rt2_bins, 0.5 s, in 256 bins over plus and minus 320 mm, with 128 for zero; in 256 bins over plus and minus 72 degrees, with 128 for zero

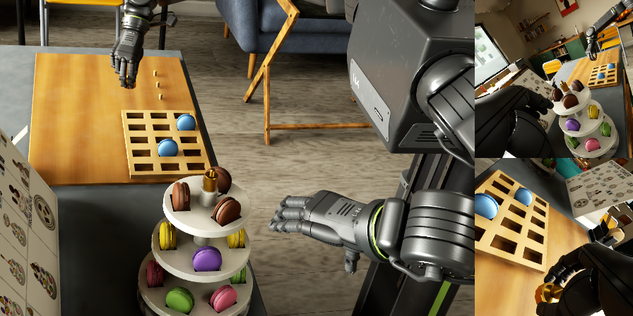R 510 -424 67, 0 0 -100, 38 92 0, 22, tips 12 21 104, 20 54 105, 6 56 105, -9 34 51, -18 33 46. L 336 374 298, -3 -36 -93, -66 71 -25, 81, tips 13 10 103, 18 -89 104, 3 -90 105, -11 -90 102, -24 -88 86. Base. Camera 616 906 804, -24 -79 -57, -97 19 14

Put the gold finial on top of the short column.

0 122 177 151 130 130 123 232 128 128 128 128 128 128 128 128 128 128 128 127 128 128 127 128 128 128 128 128 128 0 128 128 128 128 128 128 128 128 128 128 128 128 128 128 128 128 128 128
